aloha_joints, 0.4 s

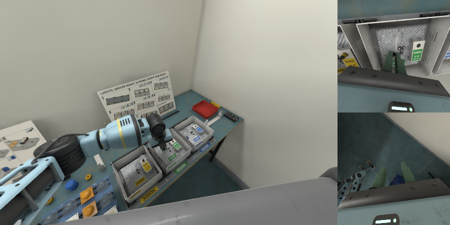R joints 68 105 -92 74 111 -61 -21, 168 -759 128, 1 3 -100, -27 -96 -3, 41. L joints 77 10 -87 82 68 -77 -96, 446 -30 74, 2 -14 -99, 20 -97 14, 8. Torso joints 506. Base. Head -8 42. Camera 111 -12 638, 74 -10 -67, -14 -99 0
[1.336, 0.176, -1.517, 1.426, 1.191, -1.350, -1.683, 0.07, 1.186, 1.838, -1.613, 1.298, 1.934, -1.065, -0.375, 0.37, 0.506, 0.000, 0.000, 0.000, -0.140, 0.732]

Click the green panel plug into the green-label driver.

[1.382, 0.188, -1.691, 1.641, 0.782, -1.297, -1.509, 0.00, 1.185, 1.837, -1.613, 1.297, 1.933, -1.065, -0.374, 0.37, 0.506, 0.000, 0.000, 0.000, -0.141, 0.730]
